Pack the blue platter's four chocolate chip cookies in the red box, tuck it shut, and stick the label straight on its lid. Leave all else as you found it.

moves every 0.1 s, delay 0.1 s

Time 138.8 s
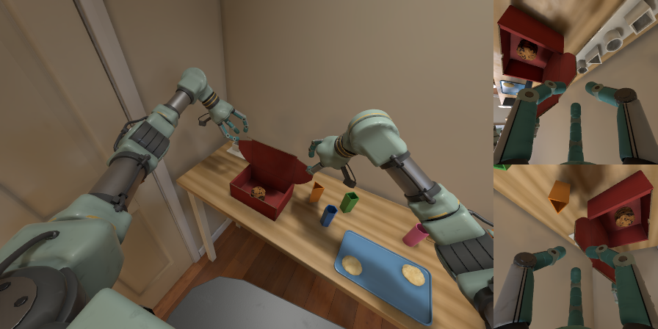C542 R558599366486582556403476510037t500474646i523513646m477513646e602582281 L495599412557582505459524588036t500526647i522487646m477487646e441564342 E523541

hold
hold
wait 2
R499505502 L505504498
R498512507500500501500 L510511498
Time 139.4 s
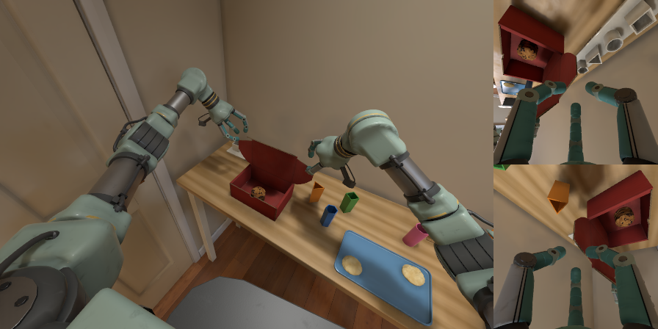C542 R558599366486582556403476510037t500474646i523513646m477513646e602582282 L495599411557582505459524588036t500526647i522487646m477487646e440564342 E523541

R494522510 L515521495
R491527511500501501500t500504500i497498500m503498500 L516527493499499500500t500495500i497502500m503502500
R491525508500503501500t500505500i496498500m504498500 L513526491498498500500i496502500m504502500
R492518505500504502500m504498500e485515502 L509519492497496500500t500494500i496502500m504502500
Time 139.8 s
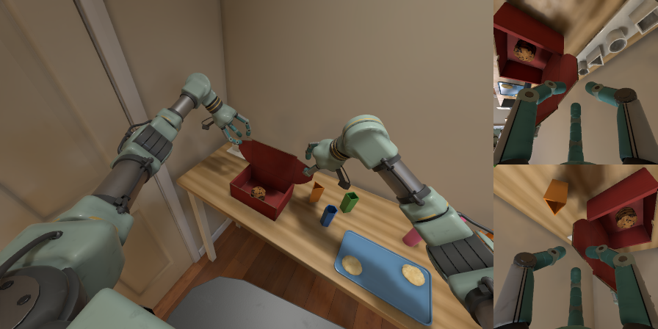C542 R556605370485582555404476510034t500475646i522513646m479513646e598586282 L499605411557582504459524588033t500524647i521488646m479488646e442569341 E523541

R496510501499506504500t500505500i496498500m504498500 L504510493496494500500t500494500i496502500m504502500
R498504499499507505500t500505500i496498500m504498500 L502504495496493500500t500495500i496502500m504502500
R499501497499508505500i496498500m504497500 L500501496495492500500t500495500i496502500m504502500
R500500497499509505500t500505500i496498500m504497500 L500499497495491500500t500495500i496502500m504503500
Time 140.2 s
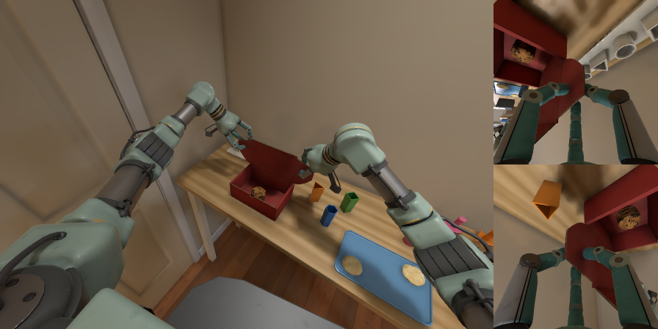C542 R555609371486582555405472516023t500482646i517510646m483510646e596589282 L500609409557582504454528584021t500517647i517490647m483490647e442571341 E523541

R500500497499509506500t500505500i496498500m504497500 L500499497495491500500t500495500i496503500m504503500
R500499497499509506500t500505500i496497500m504498500 L499499497495491499500t500494500i496503500m504503500
R500499497499509506500t500505500i496497500m504498500 L499499496495491499500t500500499i500501500m504502500
R500499497499509505500t500505500i501500500m504498500 L499499496494492499500i500500499m505502500
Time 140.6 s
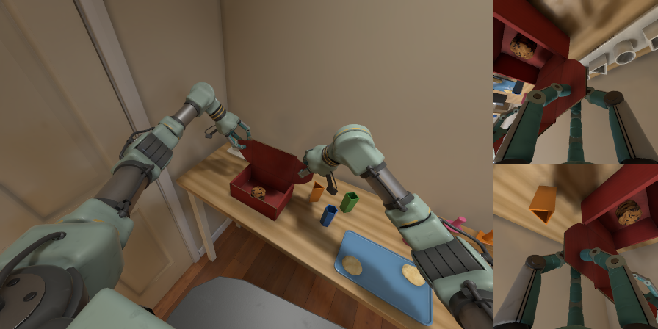C542 R555610370486582556409467525013t500487647i513508647m487507647e596590282 L500609409557582505446532578012t500512647i514492647m487493647e440571340 E523541

R500499497499509505500t500505500m504497500 L500499497494492500500m505502500
R500499497499508505500t500506499m504497500 L500499497494491500500t500501500m505503500
R500499497499508506500t500506500m504497500 L500499498495491500500m505503500
R500499497499508506500m505498500 L499499497495491499500m503502500
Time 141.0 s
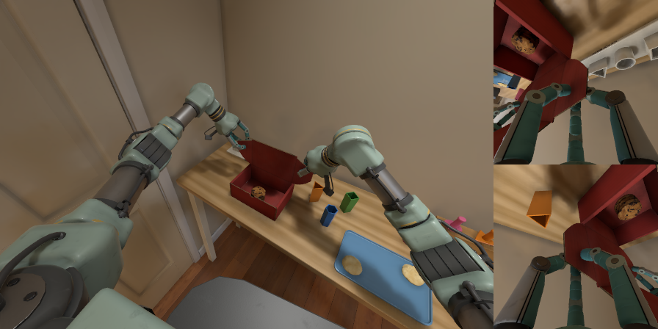C542 R555610370487582556413463533009t500491647i515509647m491505647e596590282 L500610409557582505441537572011t500513646i515492647m492495647e440571341 E523541

R500499497498509506500t500501499i498499499m502499499 L499499497495491499500t500497499i495502498m504502497
R500500497498509505500t500504497i493496497m505497496 L499499497495491499500t500494497i491505495m507504494
R500500498498509505500t500507495i489494495m509494494 L500499497495491499500t500492496i488506494m509505493
R500500498499509505500t500509495i487493494m510493493 L500499497494492499500m506504495
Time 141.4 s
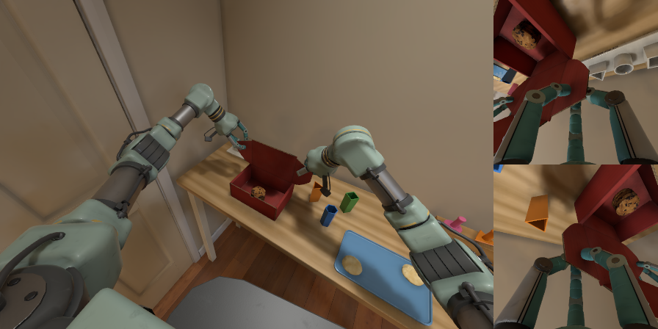C542 R554610370487582556419458542005t500493647i515508647m494504646e595591282 L499610409557582506434541563005t500511645i514492646m498498644e439572340 E523541

R501499497499509505500 L499498497494492500500i489506495
R501499497499509505500m509493494 L499498497494491500500
R501499497499509505500 L499498497495491500500
R501499497499509506500 L499498497495490499500
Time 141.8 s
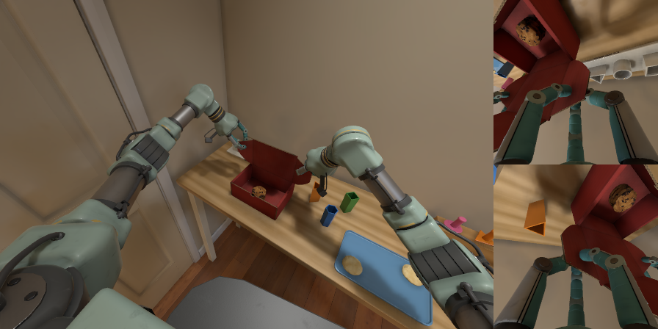C542 R554610369487582556425455549003t500495646i514507646m496505646e595592282 L499610409557582506429545555003t500510645i514492646m498498643e439572340 E523541

R500499496499511506500 L498499496495489499500
R498500495499513506500 L498499494494487499500
R496500493498516507500 L497499492493484500500
R494500492498520508500 L497499489492481500500
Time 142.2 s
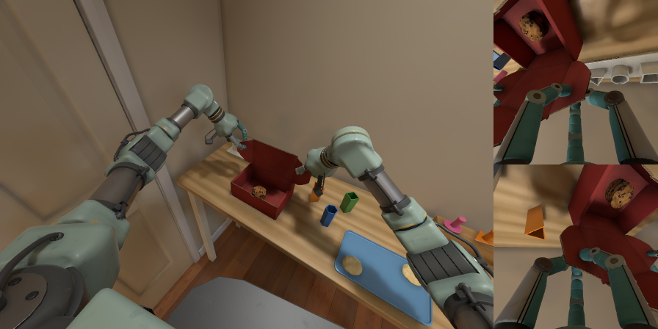C542 R554610369488582556434451557003t500495646i514507646m496505646e594592282 L499610408557582507424549544003t500510644i514492646m499498643e436573339 E523541

R492499492497522508500 L497499488491479500500
R491499492497523508500 L497499487491477500500
R490499493497524508500 L498498487491477500500
R490499494497524508500 L499499486491476501500
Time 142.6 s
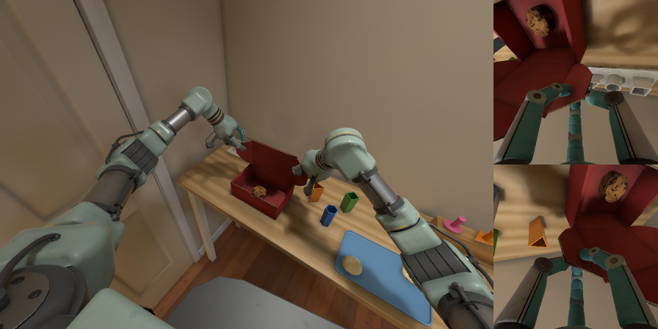C542 R552611367493583555452449571002t500495646i514507646m496505646e591593283 L498610405554583512417551522003t500510644i514493646m499498643e429574337 E523541

R489499494497524507500e479502508 L501498485492476501500
R488498495497524507500 L502498485492476501500m505504497
R486498496497524506500 L504498484493476500500
R485498497498525506500 L505498484494476500500
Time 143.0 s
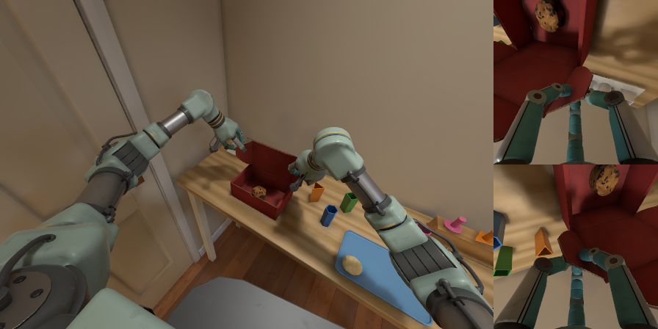C542 R549611366500585553475449582002t500495646i513506646m496505646e585594285 L498611402550585518414551497003t500510645i513493646m499498643e425573336 E523541

R484499499498525505500 L507498483494476500500
R483499500500524504500 L508499482496476499500
R481502498504519501500 L507501480501480496500t500498499i494503497m502502499
R479504494510514496500 L504504477507486492500
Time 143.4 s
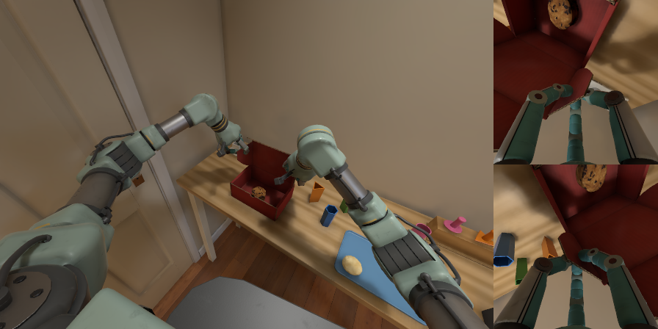C542 R544611366509586550499450586001t500495646i512506646m496505646e578593288 L499611398545586525418550473002t500510645i512494646m498499643e421573335 E523541

R480508489515506492500 L499508477512494488500t500496499i493503497m504502498
R482510485519500489500 L495511478516500486500t500495498i492504496m505502497
R484513483520496488500 L492513480518504485500t500494497i492504495m506503496
R487515483520493487500 L491515482519506486500m507503496
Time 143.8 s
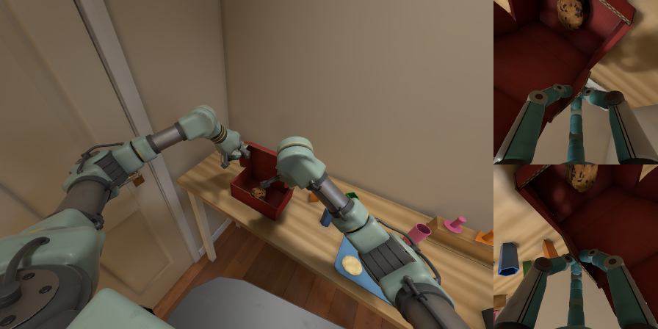C542 R539613364520577561501438578001t500495646i511507646m494504646e575600285 L499613392551577538427563473002t500511645i511494646m497499644e410580327 E523541

R489518484520493487500t500508496 L491517483519506486500
R489520485520494487500 L491519485519506485500
R490522485521495488500 L491521485519505484500
R490523486521495488500e511514486 L491522486520505484500
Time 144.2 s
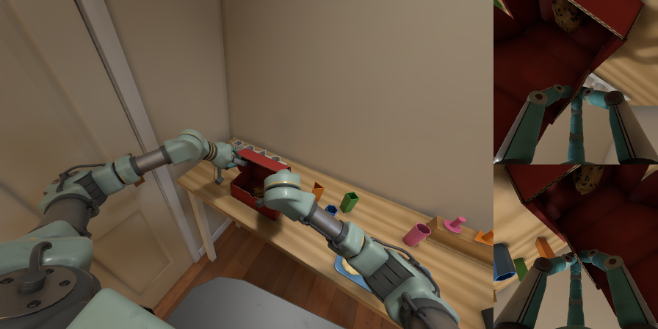C542 R537617361525562575489425565001t500494646i511507646m494504646e578605281 L497617389563562547435575488002t500511645i511494645m496500644e402585320 E523541

R492525487521495487500e510512487 L492524488520504484500
R493525489520495487500e507510490 L494524489520503485500
R494524491518496488500e504508491 L495523491517503487500
R495520493515497491500 L496519493514502490500
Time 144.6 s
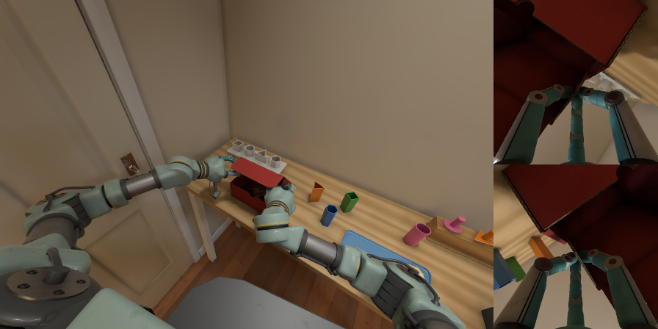C542 R534624357529538588475414545001t500494646i511507646m493503646e581610276 L494624385574538555450586509003t500511645i511494645m496500644e396595308 E523541

R497513495510497494500 L498513495510501493500
hold
R499503498
R499501498500499499500
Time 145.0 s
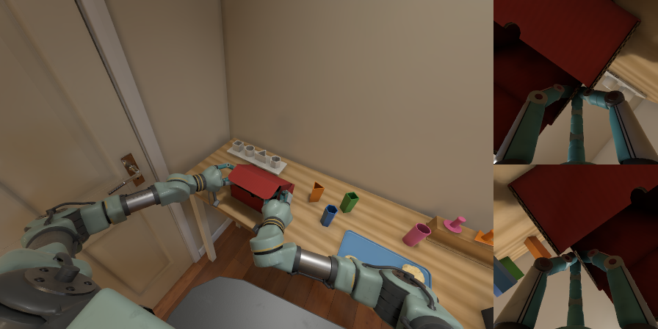C542 R533628356530526592469412535001t500494646i511507646m493503646e581611275 L494628384577526557456588518003t500511645i511494645m496500644e396599305 E523541

hold
hold
hold
R501498499500500500500 L501498498500500500500
hold
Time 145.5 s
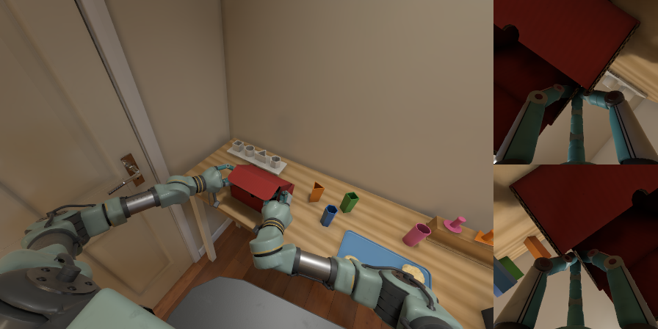C542 R533628356530526592468412535001t500494646i511507646m493503646e581612275 L494628384578525558457588519003t500511645i511494645m496500644e396599304 E523541

hold
R500499499
hold
Lt500499500i498501499m502498500
R500500499 L501500499t500498499i496502498m504499499
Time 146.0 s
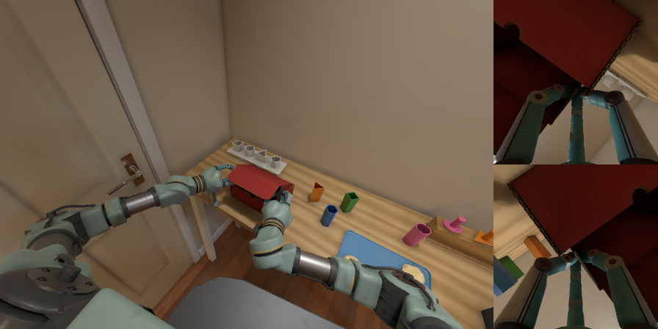C542 R533628356530525592469412535001t500494646i511507646m494504646e581612275 L494628384578525558457588519003t500511645i511494645m496500644e396600304 E523541

R499502499499498500500 L502501500500500501500t500494497i492504496m508502496
R498503499 L502502501500501502500
hold
Lt500493497
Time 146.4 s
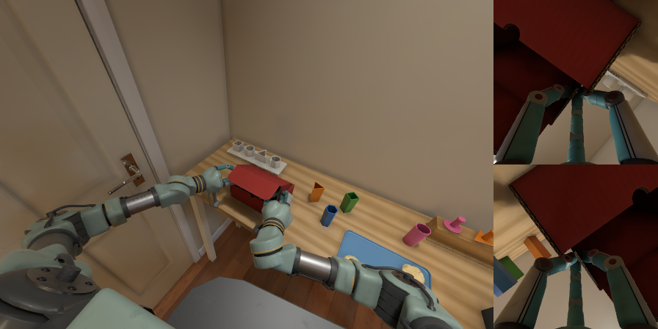C542 R533628356530526592468412535001t500494646i511507646m493504646e581612275 L494628384578526558457588519003t500511645i511494645m495500644e396599305 E523541

hold
L501500499
R501499499500500500500 L501498498500500500500i492505495m509502495
Lt500494497
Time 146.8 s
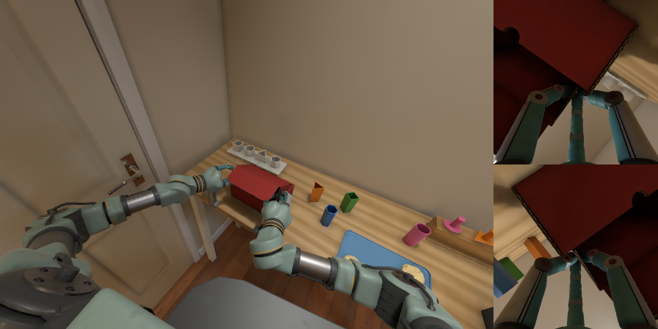C542 R533628356529526592468412535001t500494646i511507646m493503646e581612275 L494628384578526557457588519003t500511645i511494645m495500644e396598305 E523541

hold
R500499499 Lt500495497m508501496
L501499499
hold
L501500499t500494497
R499500500499498500500 Lm509501496
Lm509502496
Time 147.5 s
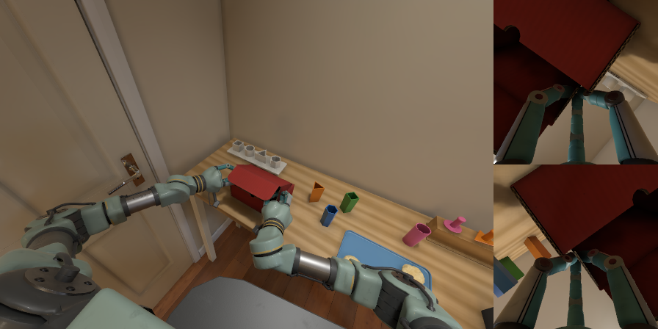C542 R533628356530525592469412535001t500495646i511507646m493504646e580612274 L494628384578526557457588519003t500511645i511494645m495500644e396598305 E523541

Lt500493497
L502500500
R500500499
hold
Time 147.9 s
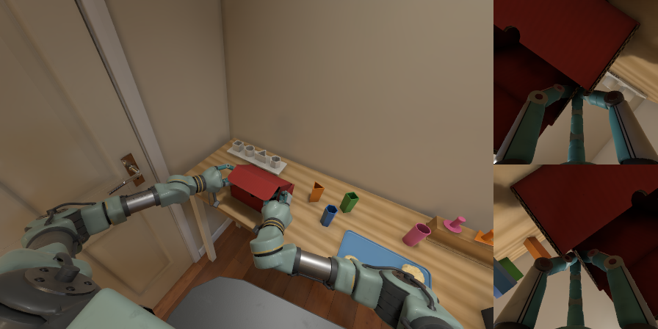C542 R533628356529526592469412535001t500494646i511507646m493503646e581611275 L494628384578526557457588519003t500511645i511494645m495500644e396598305 E523541

hold
R501499499500500500500 L501498498500500500500
hold
hold
R500499499
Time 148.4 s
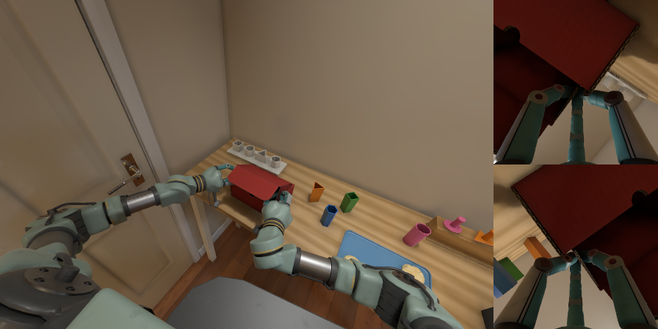C542 R533628356529526592469412535001t500494646i511507646m493504646e581612275 L494628384578526557457588519003t500511645i511494645m495500645e396599305 E523541

Lm509502495
hold
R500500499 L501500499
R499501499499499499500 L501501499501500501500
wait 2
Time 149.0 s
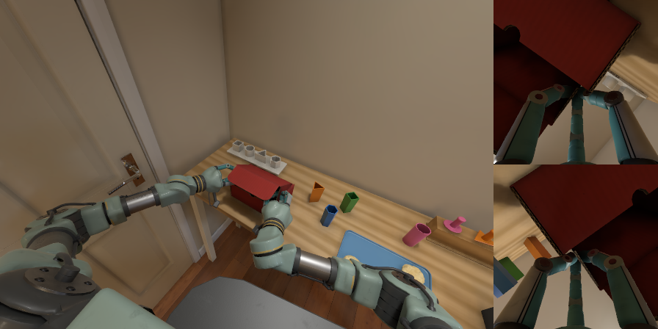C542 R533628356530526592468412535001t500494646i511507646m493503646e581612275 L494628384578525557457588519003t500511645i511494645m495500644e396599305 E523541

L502500499500500501500
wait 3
R500498500 L502498499i492504496
R500497500498499501500t500502498i495497497m505497496 L502497499499500502500t500497498i495502497m503499498
R500495501497499502500t500493499i501500499m496503499 L503494500498500502500t500504500i501499500m494494501
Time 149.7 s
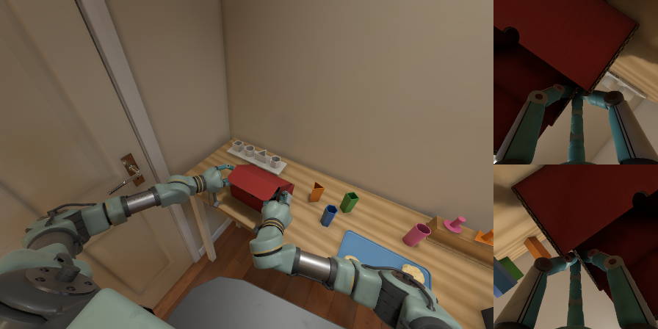C542 R533628356530526592468412535001t500494646i511507646m493503646e580612275 L494628384578526558457588519003t500511645i511494645m495500644e396599305 E523541

R500493501496499502500t500487501i505502501m491506501 L503493500497500503500t500508501i505497501m489491502
R500492501496499503500t500488501i506502501m491506501 L503491500496500503500i506497502m488490503
R500490500496500503500t500490501m492506501 L502491499496500504500t500506501m490491502
R499489497496500503500t500494500m496503500 L500490496496499504500m495496501
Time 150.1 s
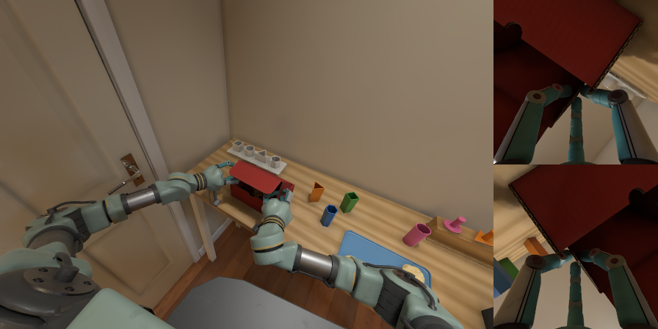C542 R533627357528530591470413538019t500482647i515509646m485508646e581611275 L494627384577530557454587516019t500518646i515491646m485492646e396597306 E523541

R496489492496500502500m499501500 L495490492497499503500t500502501m499499500
R490490479e492507496 L486489482m501501500
R486489467498499500500t500496500i505503500m496502500e490514491 L476488473498500502500t500506500i504497500m497499500
R490484458495496497500t500493500i508505500m493504500e497514488 L472478469498501507500t500513500i512493500m490494500
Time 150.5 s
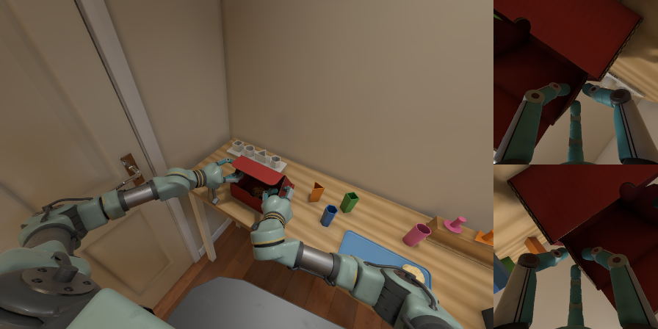C542 R531624354527534590472414542025t500478646i517509647m483510646e579613274 L492624382575534556452587513024t500521647i516491647m483490647e392595303 E523541

R499477456490492494500t500494500i507504500e506510488 L472466471497503514500t500520500i518489500m482490500
R513470459485487490500t500497500e518501491 L478453477496504522500t500521500i520489500m480489500
R523465464481483488500e525494494 L484444484494505528500
R530463467478480486500e526490497 L488441487493505531500
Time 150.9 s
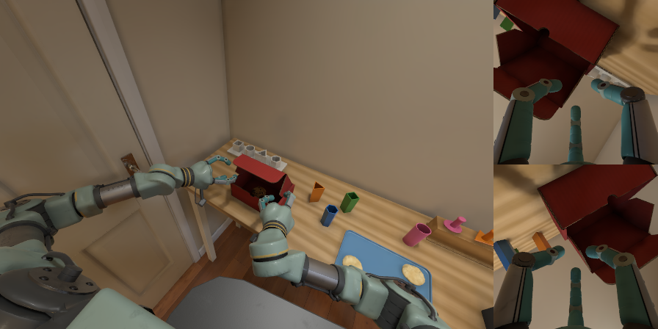C542 R530619343523540589466418546039t500472646i524514647m477514646e581615271 L485617375572543554443581512059t500539647i531482647m468482647e386584303 E523541

R532462471478479485500e524488500 L491440488493505533500
R533466478480476484500 L496444489493506531500
R534473488483473483500 L504450490492506529500
R535485502487470482500e559460496 L517460493492506525500
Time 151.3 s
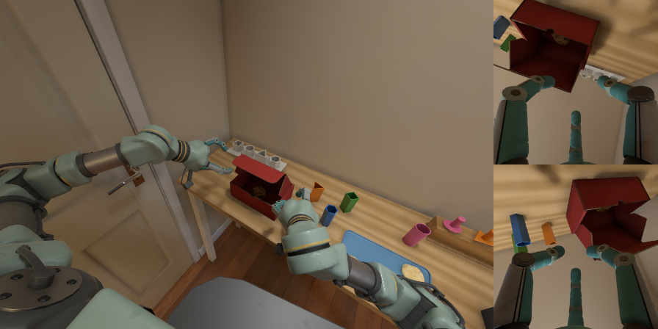C542 R539608334511558580441439553040t500472646i524514647m476514647e592610271 L481599371555570546419557510075t500546647i539478647m460478647e389569313 E523541

R537495515490467482500e563461486 L530469496491505522500
R538502525493465483500e558468478 L539476498492504520500
R538504531496463484500 L543480499492503518500
R538505533497462484500 L544482498492503517500
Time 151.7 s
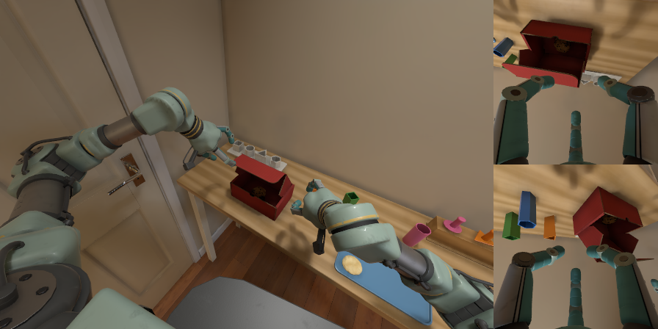C542 R548607336499566575419455538040t500472646i524514647m476514647e606601268 L487592370541583537409541510076t500546647i539478647m460478647e401566325 E523541

R537506534498462484500 L544483498492503516500
R537506535499462484500 L545484498492503515500
R535507536499463485500 L545485499492503515500
R530511537499464485500 L543489499492503513500
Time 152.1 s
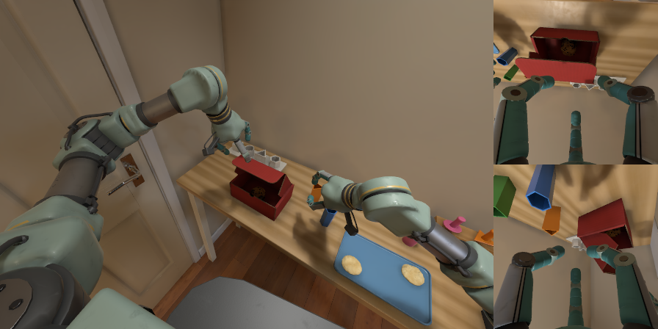C542 R560610348480571567404473500040t500472646i524514647m476514647e619591261 L501587370526593528403524510076t500546647i539478647m460478647e424556339 E523541

R521515539498466486500 L539495498494502511500
R507522541498468487500 L533503497496501508500
R493527544498471488500 L528510496498501505500
R482532545499474488500 L523515496
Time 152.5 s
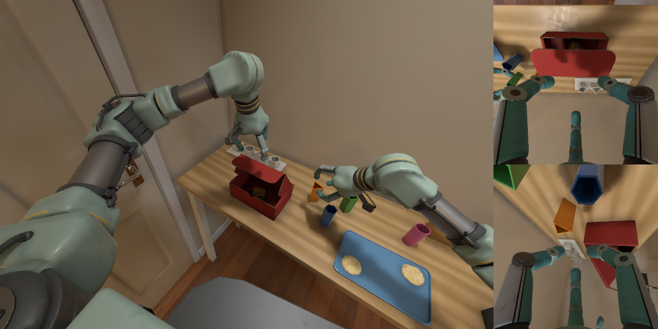C542 R565616360469577556407486467040t500472646i524514647m476514647e615587268 L512586369515597521401513511076t500546647i539478647m460478647e438550343 E523541

R477534544499476489500 L520517496
R478530537499480491500 L516516497
R483523527499485493500 L512512497500500500500
R490514515 L508507497
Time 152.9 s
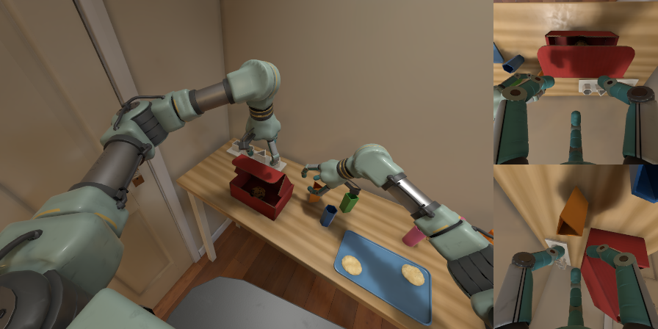C542 R560626373464581546416494445040t500472646i524514647m476514647e602586279 L518591369514597520401511511076t500546647i539478647m460478647e444553343 E523541

L505502497
R499501501
hold
hold
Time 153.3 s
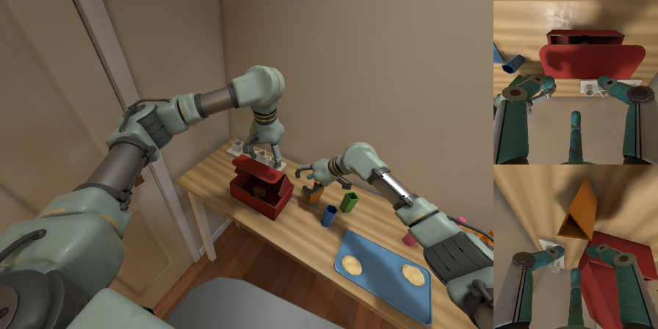C542 R558629375464582544419496441040t500472646i524514647m476514647e599586282 L520592368514597520401512511076t500546647i539478647m460478647e445554343 E523541

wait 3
R500498499 L500499499
L500499500
hold
hold
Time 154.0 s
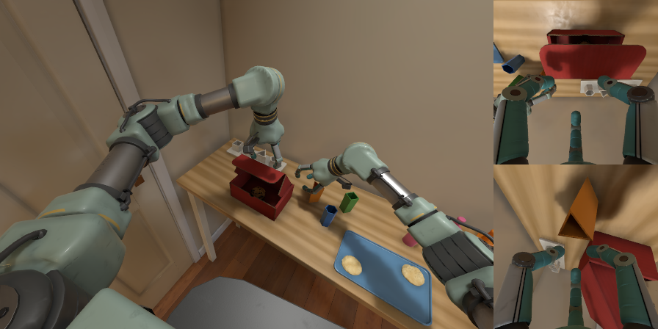C542 R558629376464582544419497441040t500472646i524514647m476514647e599586282 L520593369514597520401512511076t500546647i539478647m460478647e445554343 E523541

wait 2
R496503499 L497503495e501508500
R492508500 L494508491
R486515501501501500500 L489514486500501500500
R483518502 L487518484
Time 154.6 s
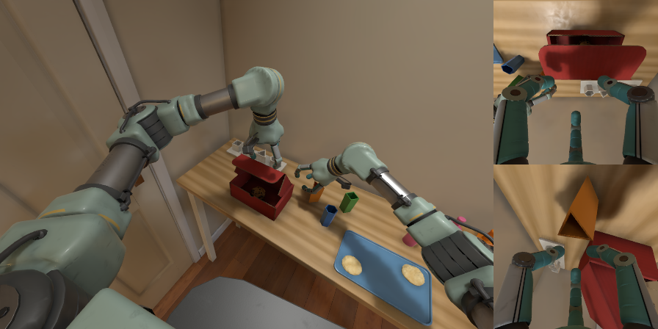C542 R557630376464582544419497441040t500472646i524514647m476514647e598587282 L519594368513597520401511511076t500546647i539478647m460478647e444556343 E523541

R483516501 L489520486
R486513499500501500500 L493523490
L497527494
L499531495
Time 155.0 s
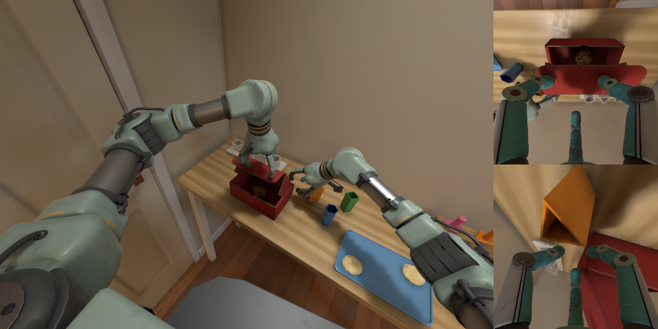C542 R552634377465582545419497442040t500472646i524514647m476514647e595589283 L516600364514597520401512512076t500546647i539477647m460478647e440560342 E523541

L499535496i501499500
R500499498 L499537497e499533494
L501537500
L503536503
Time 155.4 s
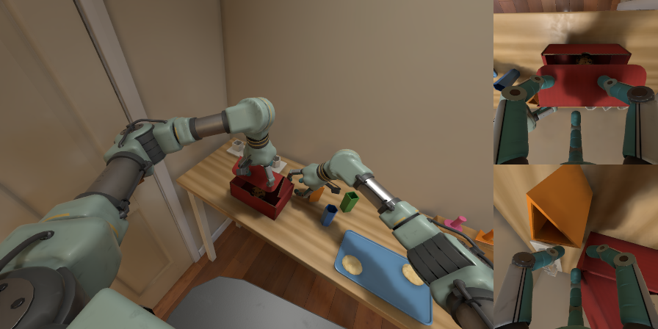C542 R551635377465582545418497442040t500472646i524514647m476514647e594590283 L515610364514597520401512512076t500546647i540478647m460478647e439569341 E523541

L505532505
L505527505
L505518504
Li499498500
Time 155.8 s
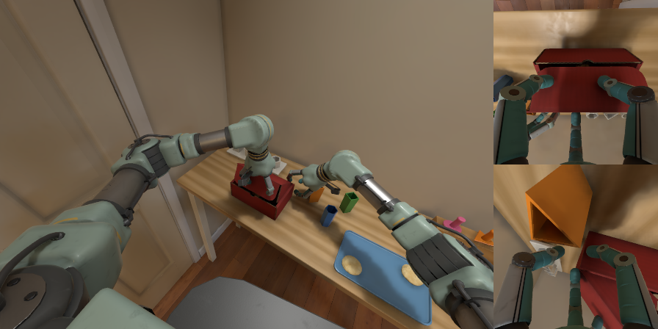C542 R552636377465582545418497442040t500472646i524514647m475513646e594590283 L516620365514597519401512512077t500547647i541478647m460478647e440575340 E523541

Rm501502500
Lt500499499i498498500
Rm501503500 Lt500498499
Lm500499500
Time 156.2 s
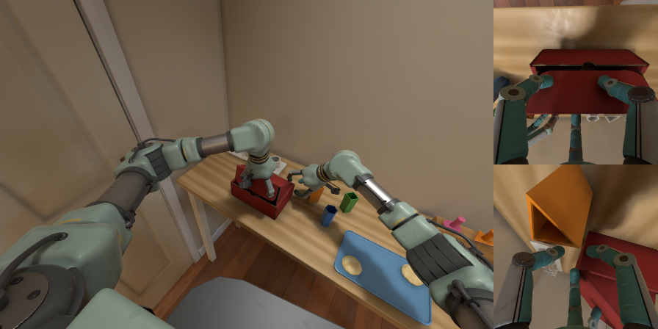C542 R551636377465582545418497442040t500472646i524514647m475512646e594590283 L517623366514597520401512512077t500547646i541477647m460477647e441577340 E523541

Rm501504501
L500500499502500498500
Rm501504501 L500502498505500496500i497498500
L500504498508500494500
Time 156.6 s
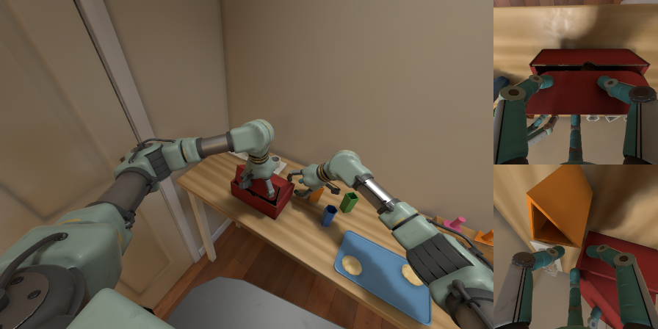C542 R551636377465582545418497442040t500472646i524514647m475513647e594590283 L517623366515597521402513513077t500546646i541477647m460477647e440577339 E523541

Rm501504500 L500506497510500493500
Rm501505500 L500508497512500492500t500499501
L499508497512500492500t500502501i500498500m498499500
L498508496507500495500t500503501i500497500
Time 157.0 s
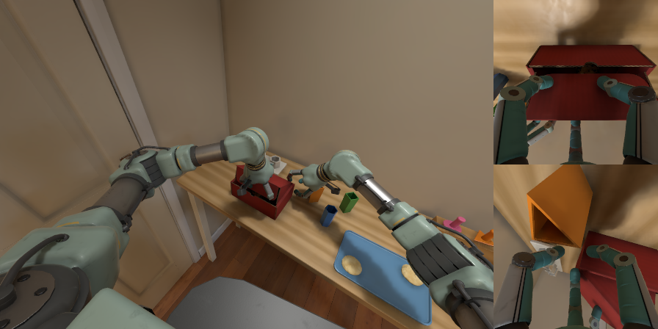C542 R552636377465582545418497442040t500472646i524514647m475513647e594590283 L517625365522592531403519514078t500546647i540476647m459476646e435583337 E523541

L498506495500500500500t500504500i501497500m498499500
Rm502505500 L497504494494500504500t500503500
L497503494490499507500
L498503494489499508500i500498500
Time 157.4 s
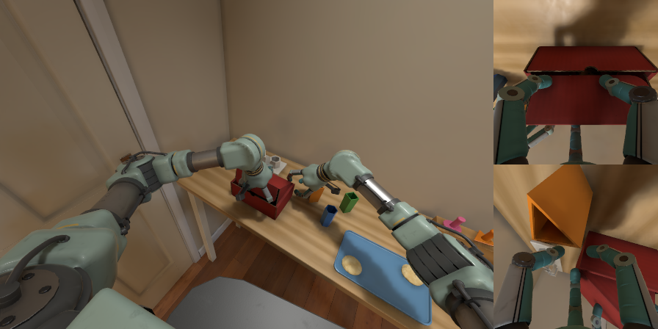C542 R552636377465582545418497442040t500472646i524514647m475513647e594590283 L516627364522593530403518514085t500550647i543475647m455474646e435583336 E523541

L498503495488499509500t500499500i498500500m502501501
Rm502505500 L499502496488500509500t500495499i493504499m507504500
L498503496488500509500t500493499i492506499m509505500
L499503496488500508500t500501500i501501500m503502500
